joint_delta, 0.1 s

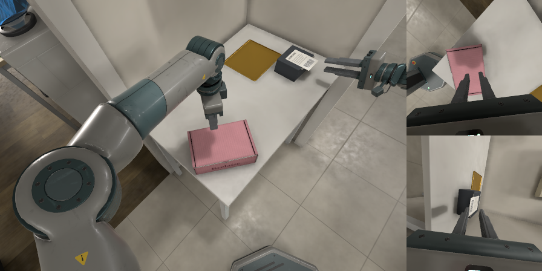R joints 92 63 -130 71 -130 -24 135, 795 -526 912, 86 39 -34, 31 14 94, 30. L joints 103 8 -109 68 -72 79 -45, 708 7 980, 0 0 -100, 98 -20 0, 28. Torso joints 690. Base. Camera 370 113 1539, 47 -9 -88, -37 -92 -10

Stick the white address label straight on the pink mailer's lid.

R497497501497502499500500 L500499500498500501499500 B500500500
